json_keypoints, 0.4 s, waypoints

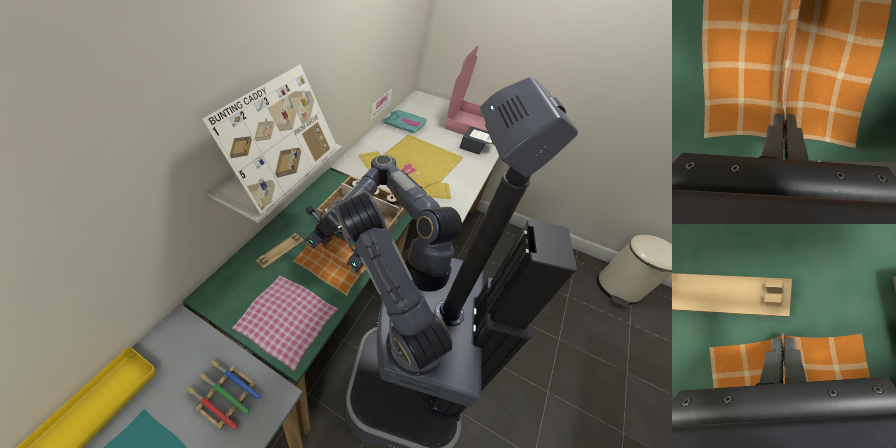R 499 -192 28, 48 -16 -86, -32 -95 0, 2. L 301 -124 27, 20 -7 -98, -32 -95 0, 2. Base. Camera 167 640 1065, 19 -67 -72, -96 -29 2
{"right": {"points": [441.7, -172.8, 132.1, 502.7, -181.1, 28.4, 495.5, -202.4, 28.4]}, "left": {"points": [277.3, -115.8, 144.6, 297.5, -134.5, 27.3, 304.7, -113.3, 27.3]}, "base": [0.0, 0.0, 0.000]}

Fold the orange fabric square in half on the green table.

{"right": {"points": [442.6, -172.2, 133.7, 503.2, -179.7, 29.6, 495.1, -203.3, 29.6]}, "left": {"points": [277.9, -115.5, 147.5, 297.7, -135.2, 30.2, 305.7, -112.4, 30.2]}, "base": [-0.1, 0.5, 0.000]}
